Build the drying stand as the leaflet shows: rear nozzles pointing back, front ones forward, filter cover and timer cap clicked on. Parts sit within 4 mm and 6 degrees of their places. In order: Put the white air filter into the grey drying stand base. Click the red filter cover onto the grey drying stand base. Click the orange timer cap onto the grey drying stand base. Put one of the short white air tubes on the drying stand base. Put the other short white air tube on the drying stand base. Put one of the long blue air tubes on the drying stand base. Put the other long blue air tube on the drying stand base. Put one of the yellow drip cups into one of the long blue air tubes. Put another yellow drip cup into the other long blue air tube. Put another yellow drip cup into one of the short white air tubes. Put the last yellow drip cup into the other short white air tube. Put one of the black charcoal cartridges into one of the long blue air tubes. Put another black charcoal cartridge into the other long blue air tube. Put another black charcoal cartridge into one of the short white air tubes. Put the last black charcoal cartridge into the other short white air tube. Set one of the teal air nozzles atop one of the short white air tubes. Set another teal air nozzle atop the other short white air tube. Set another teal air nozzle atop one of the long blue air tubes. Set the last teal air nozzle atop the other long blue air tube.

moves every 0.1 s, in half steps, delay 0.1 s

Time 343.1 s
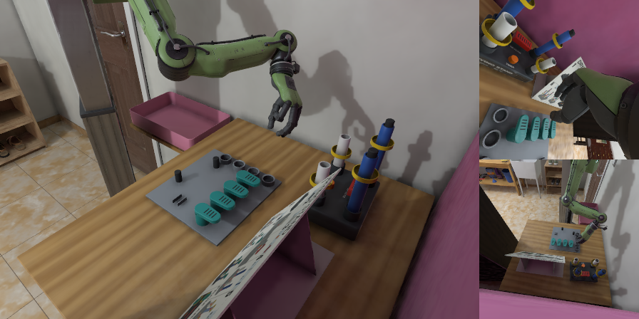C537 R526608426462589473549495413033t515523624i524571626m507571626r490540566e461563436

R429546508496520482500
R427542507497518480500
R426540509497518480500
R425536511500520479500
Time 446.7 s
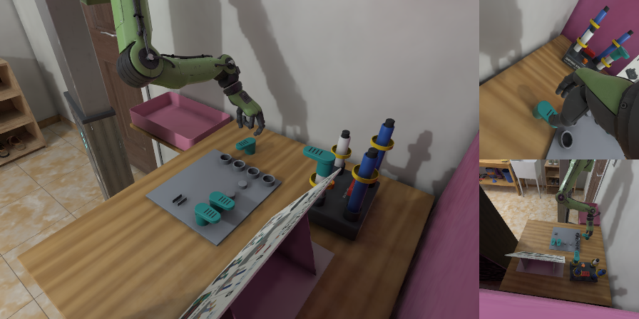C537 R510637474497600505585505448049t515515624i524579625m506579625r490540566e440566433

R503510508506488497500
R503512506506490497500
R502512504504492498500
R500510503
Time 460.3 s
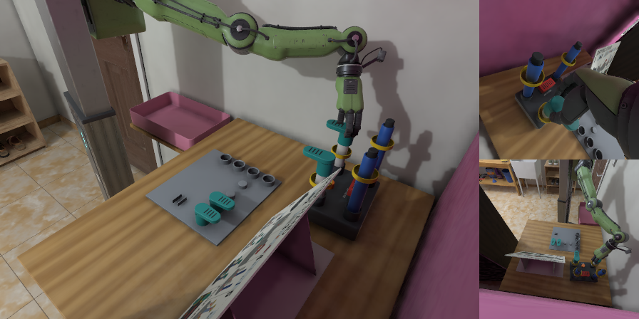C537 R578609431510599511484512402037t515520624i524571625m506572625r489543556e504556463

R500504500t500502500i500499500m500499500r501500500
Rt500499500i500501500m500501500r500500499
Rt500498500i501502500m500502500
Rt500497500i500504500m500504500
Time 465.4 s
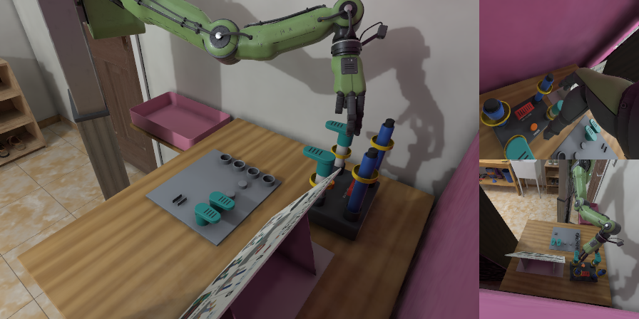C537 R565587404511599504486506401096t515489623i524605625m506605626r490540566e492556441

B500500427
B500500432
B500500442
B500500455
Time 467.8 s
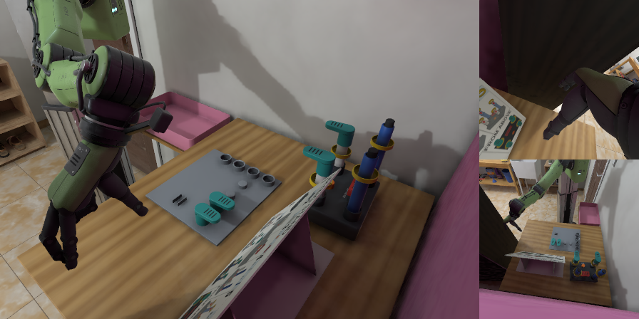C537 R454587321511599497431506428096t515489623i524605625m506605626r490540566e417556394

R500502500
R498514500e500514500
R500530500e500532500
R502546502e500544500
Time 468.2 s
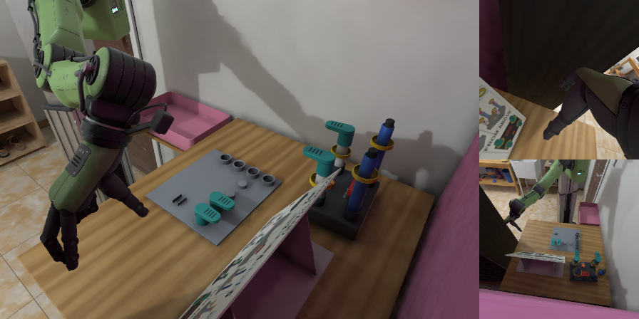C537 R455588321511599497431506428096t515489623i524605625m506605626r490540566e417556394

R502552500e500546502
R500550500e500546502
R498544500e500544500
R498530502e498540498
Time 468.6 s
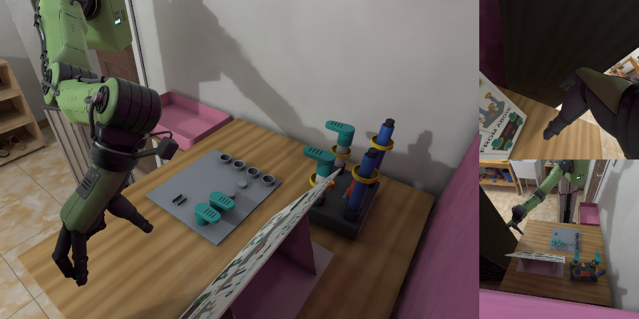C537 R455599321511599497431506428096t515489623i524605625m506605626r490540566e417566394

hold
hold
hold
hold
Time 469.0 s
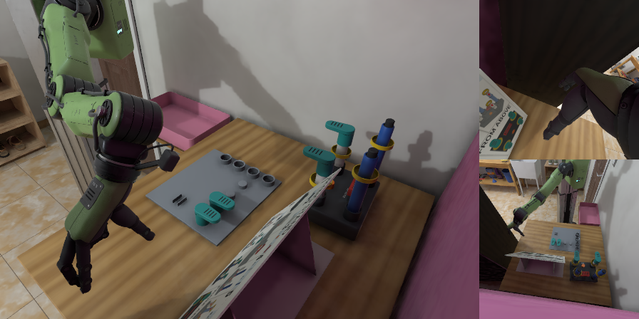C537 R455602321511599497431506428096t515489623i524605625m506605626r490540566e417571394

hold
R512502509498494502500
R527504521496488502500
R542504536496480504500
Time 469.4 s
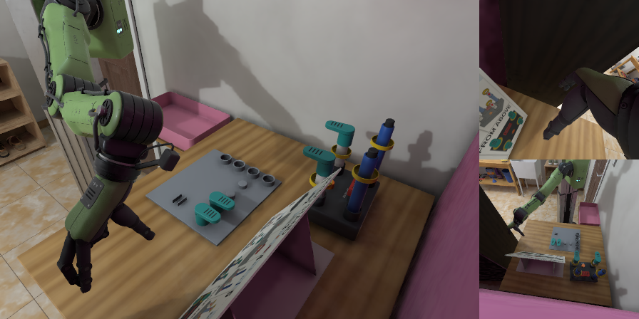C537 R455602322511599497432505427096t515489623i524605625m506605626r490540566e417571394

R550506548494474504500
R555510556494470504500
R553512560494468504500
R549514562494468504500
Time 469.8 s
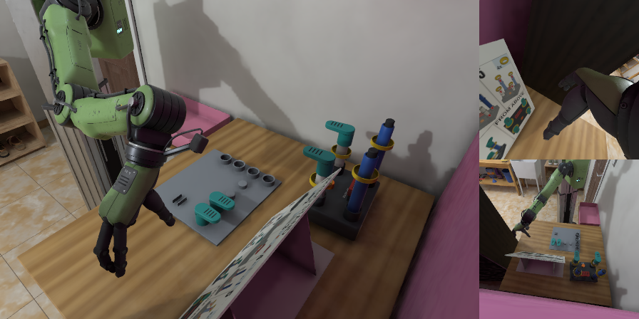C537 R465604331508599494445500416096t515489623i524605625m506605626r490540566e417578397

R545514562494468504500
R541518560494466504500
R537520558494466504500
R533522559494466504500
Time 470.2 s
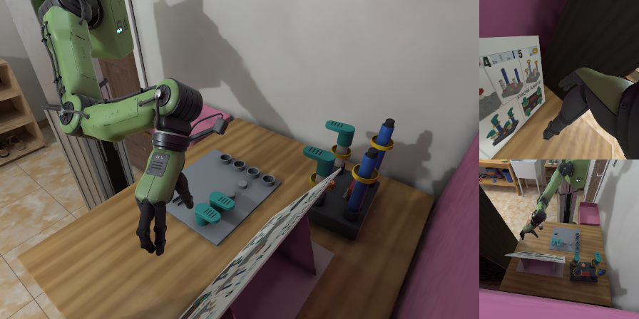C537 R473606342507599492463495407096t515489623i524605625m506605626r490540566e415586401

R529522557494466504500
R525524555494466504500
R522526553494468504500
R518526551492468502500
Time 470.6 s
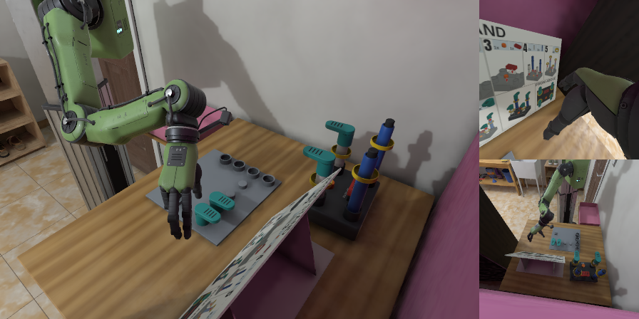C537 R479612355506599488490489401096t515489623i524605625m506605626r490540566e412593404

R516528549492466502500
R514528547492466504500
R512528547492466504500
R510528546492466504500
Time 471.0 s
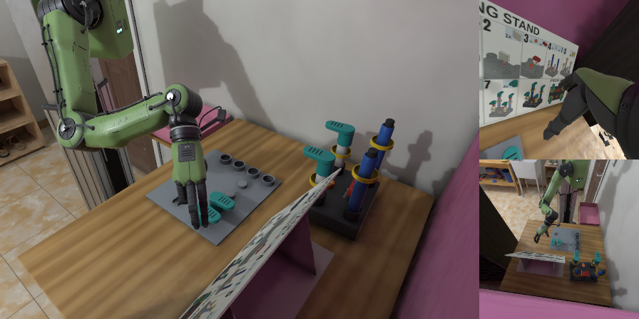C537 R482617365506598484514483402096t515489623i524605625m506605626r490540566e406599407

R508530544492468504500
R506532542492468502500
R504532542492468502500
R502532542492468502500
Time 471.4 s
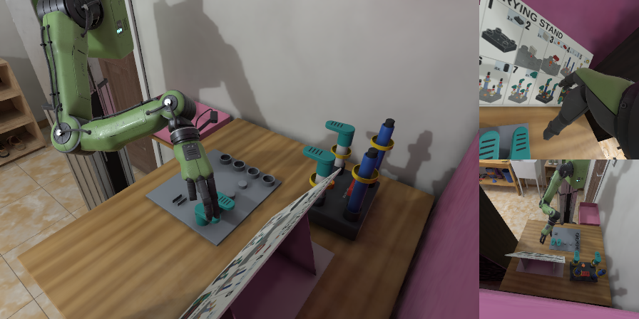C537 R484623373508598480537478410096t515489623i524605625m506605626r490540566e399604409

R500534540492468502500
R496536538492468502500
R494538538492468502500
R492538536492470502500
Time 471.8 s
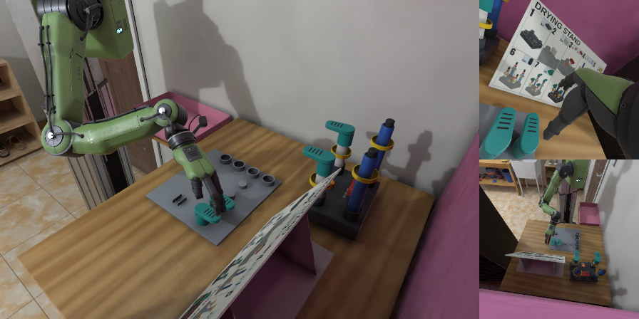C537 R484629380511597477555475420096t515489623i524605625m506605626r490540566e391607411

R492540534494472502500
R493538526496478502500
R495536520498484502500
R496528510500490502500
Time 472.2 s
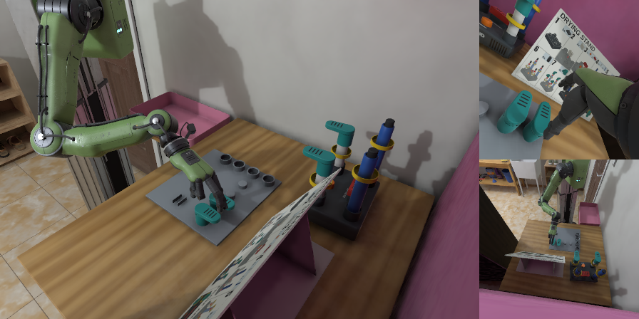C537 R482637387514596474572472436096t515489623i524605625m506605626r490540566e383609413

R498520504
R500510502
hold
hold
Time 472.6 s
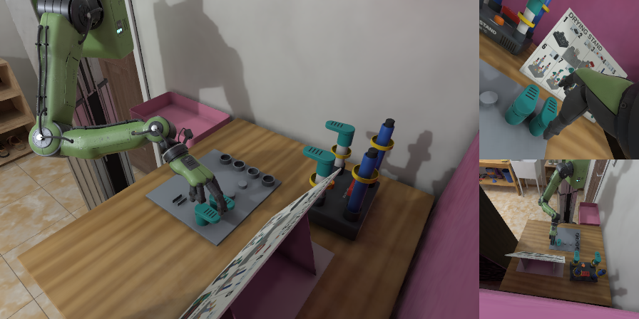C537 R481642389515596475575473440096t515489623i524605625m506605626r490540566e381610414

hold
R498514500502498500500
R498528500
R498540500504496500500
R500540500504496500500
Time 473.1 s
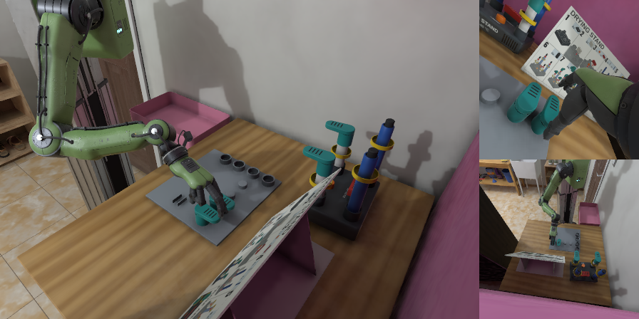C537 R481645389515596476575473440096t515489623i524605625m506605626r490540566e381610415

R500534500
R500524500502498500500
R498514502500498500500
hold
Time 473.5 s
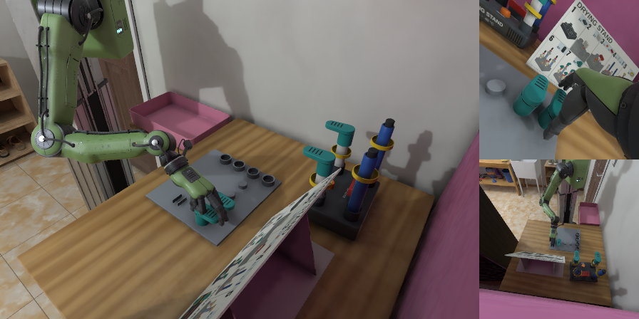C537 R481652389515596478577475441096t515489623i524605625m506605626r490540566e380612417

R500500500
Rt500503501i500495501m500496500
Ri500494501
Rt500504501i500494501m500496500
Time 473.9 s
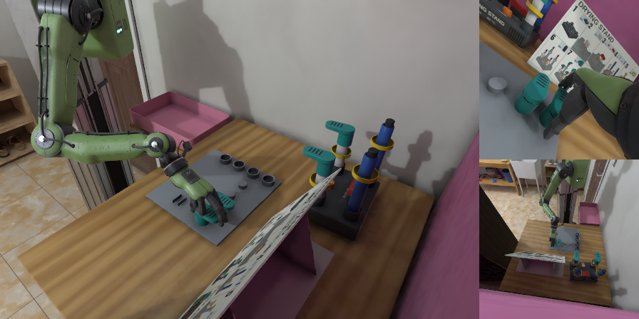C537 R481652389516596479577475442096t515489624i524604625m506605626r490540566e380612417

Rt500505501i500496500m500496500
Rt500505500i500496500m500496500
Rt500504500m500495500
Rt500503500i500497500m500495500
Rt500504500i500497500m500495500
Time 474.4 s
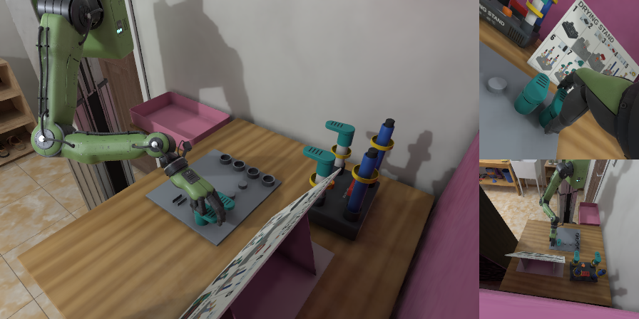C537 R481652389516596478577475442085t515497625i524595626m506598625r490540566e380612417

Rt500499500i500497500m500495500
Rt500503500i499500500m500499500
Rt500511501i499497500m500496500r500501498
Rt500521502i499494501m500493500r500500497
R500498502t500522501i500491501m500490500
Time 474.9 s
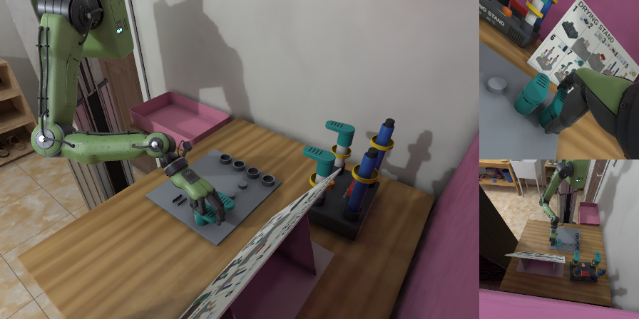C537 R481652389516596478577475442081t516498624i523593626m506595625r490540565e380612417

R500490502i500490500m500488499r500500497
R500478500498502500500r500500497
R500464500498504500500i499491500
R500456500496504498500t500521500i499492501r500500497
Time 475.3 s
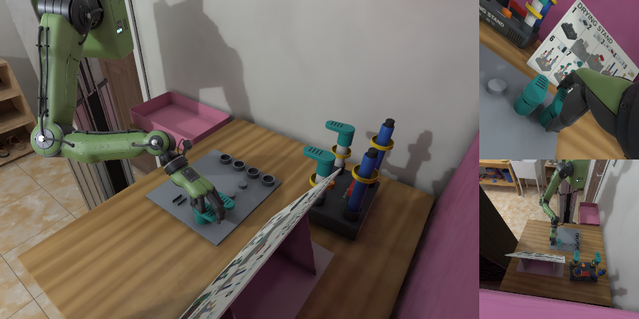C537 R481650389515596478577474441078t515500625i524591625m506594625r490540561e380612417

R500458502496504498500
R500470502
R502484500r500501498
hold
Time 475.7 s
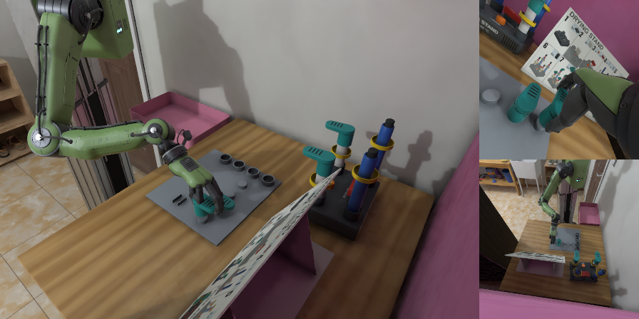C537 R481643389515596476575473440078t515500625i524592626m506594625r490540559e380610414

R500498500
Rr500501499
hold
R500492500500502500500
R500482500498502500500r500501499
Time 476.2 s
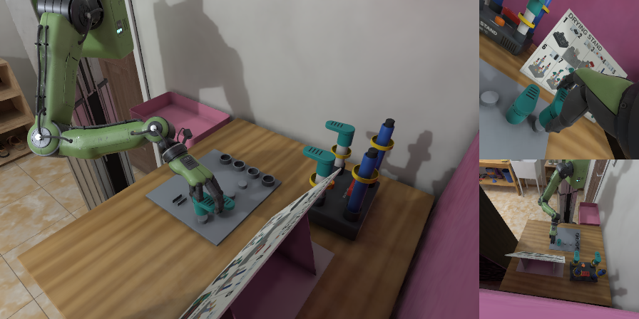C537 R481642389515596475575472440078t515500625i524592626m506594625r490542557e381609414

R502472500498504498500
R502470498498504498500
R504472496498506498500
R506476496498506500500
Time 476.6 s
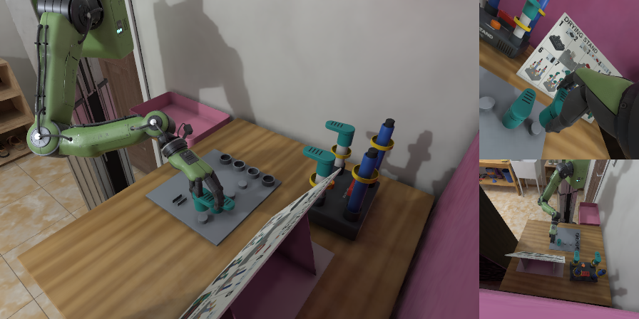C537 R481637389516595474573471438078t515499625i524592626m506594625r490543556e382608412

R506480496500506500500
R506484496500506500500
R504486494
R506488496500504502500
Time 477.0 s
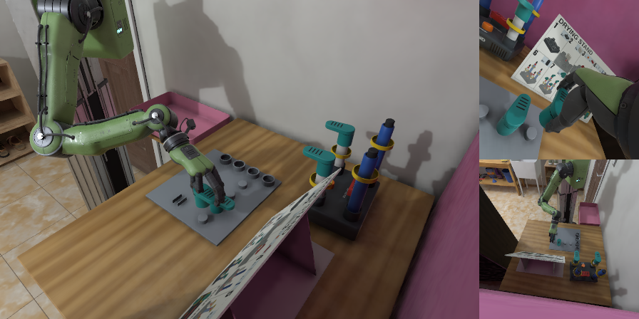C537 R482633388515595473571471435078t515500625i524592626m506594625r490543556e384608412

R506488496500504502500
R506488496500504502500
R506488496500504502500
R506488496500504502500
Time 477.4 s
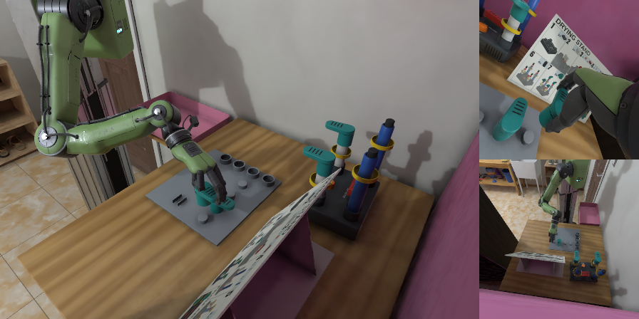C537 R483630387513595473569471433078t515500625i524592626m506594625r490543556e387608412

R506488494500504500500
R506486494500504500500
R504486494500504500500
R504488496500504500500
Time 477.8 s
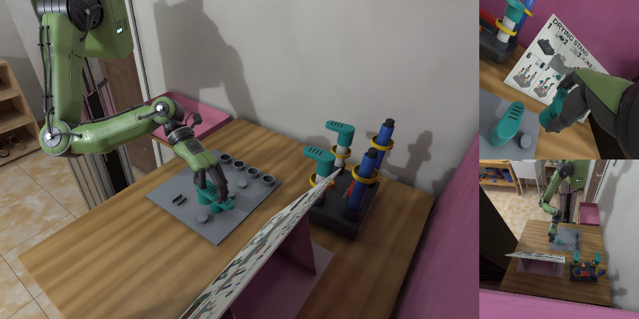C537 R485628385512595472567472431078t515500625i524592626m506594625r490543556e390608412

R502490496
R502492498500502500500
hold
hold
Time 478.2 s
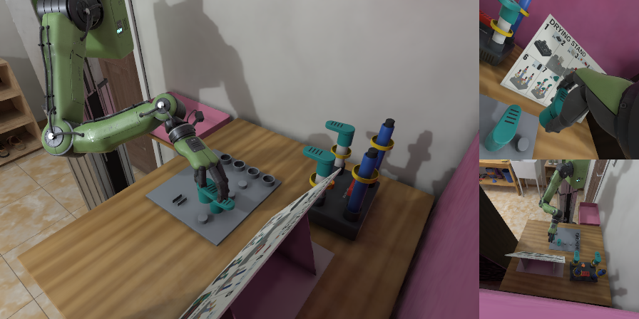C537 R485626385511595472566472430078t515500625i524592626m506594625r490543556e392607412

hold
B501500504
B505500516
B510500534
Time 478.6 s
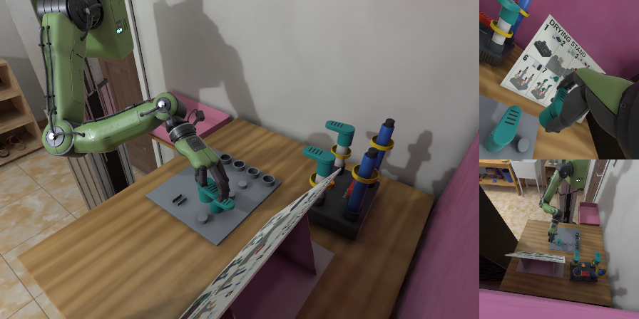C537 R486626385511595472566472430078t515500625i524592626m506594625r490543556e392607412

R506500502 B515501552
B518501564
B520501570
Ri498491501m501489500 B520501570
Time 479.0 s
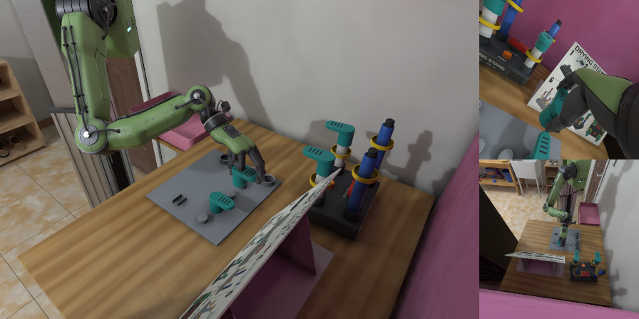C537 R511626403515596474576472441078t515500625i524592626m506594625r490543556e411608415

R498498502 B519501567
B516501559
B513501545
B508501527
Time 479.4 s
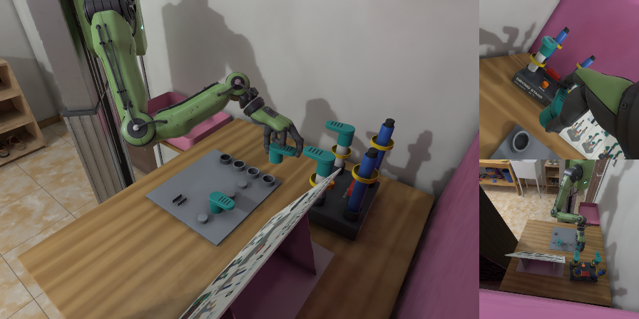C537 R536626429519596478585472456078t515500625i524592626m506594625r490543556e436608423

R496498499
R495498496
hold
hold
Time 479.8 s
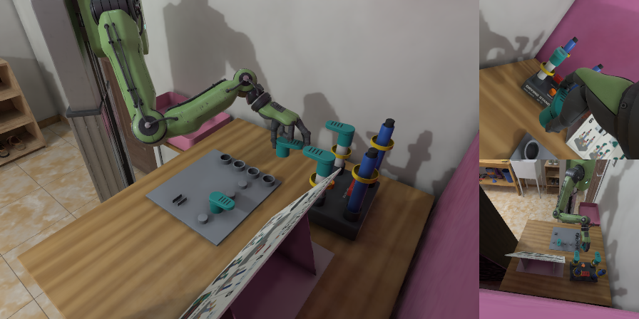C537 R539625433520595478586472458078t515500625i524592626m506594625r490543556e443607426

hold
hold
hold
hold
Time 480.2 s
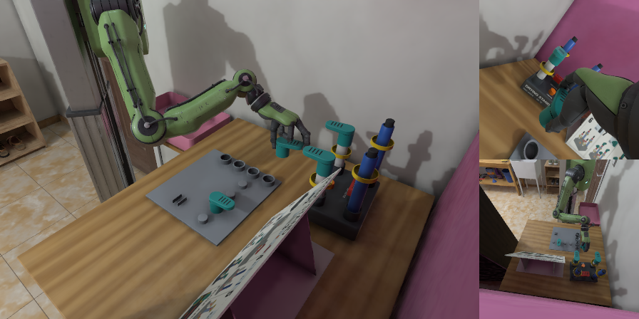C537 R539626433520595478586472458078t515500625i524592626m506594625r490543556e442607425

R500506500e500508500
R500522500e500522500
R500540500e498538499
R500552500e497546501
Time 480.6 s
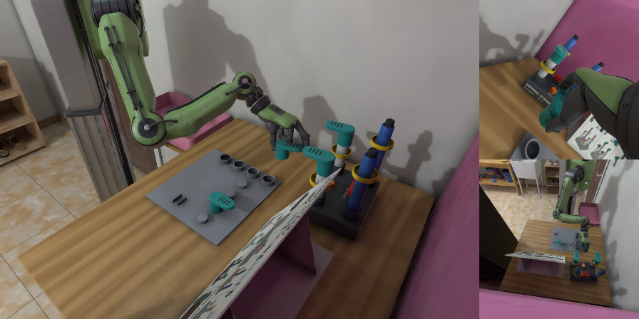C537 R539629433520595478586472458078t515500625i524592626m506594625r490543556e442609425

R499554502e497548501
R499548502e499548502
R501536503e504546499
R501520503e504528499
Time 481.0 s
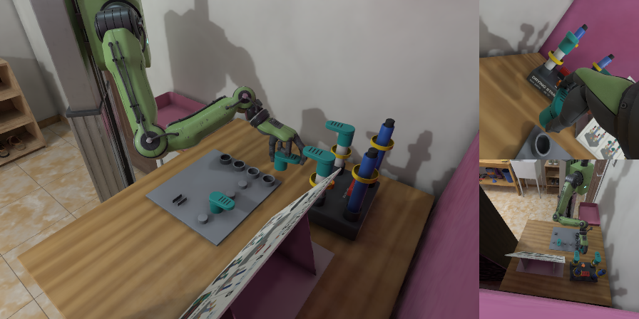C537 R539639433520596478586472458078t515500625i524592626m506594625r490543556e442619425

hold
R500498500
hold
hold
